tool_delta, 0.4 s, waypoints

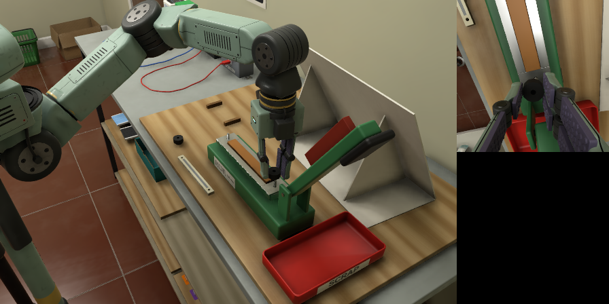R 76 504 601, 0 100 0, 97 0 26, 25. Camera 638, -2 61 79, 100 3 0

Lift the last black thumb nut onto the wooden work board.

R494451500499499570496
